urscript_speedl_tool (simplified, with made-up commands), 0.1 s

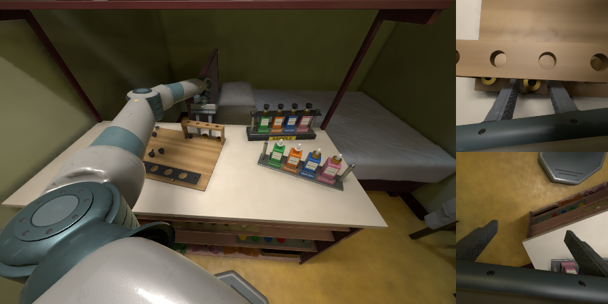R 449 295 77, 0 100 0, -83 0 56, 128. L -131 527 678, -2 91 -41, -100 0 6, 50. Base. Head 34 44. Camera 553, 0 70 72, 100 0 0

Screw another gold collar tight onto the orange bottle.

right: speedl(in_tool([0.000, 0.000, 0.000, 0.00, 0.00, 0.00]), a=5)
right: rq_move(0)
left: speedl(in_tool([-0.001, 0.003, -0.002, 0.00, 0.00, 0.00]), a=5)
left: rq_move(236)
set_base([0.000, 0.000, 0.00])
set_head([0.00, 0.00])
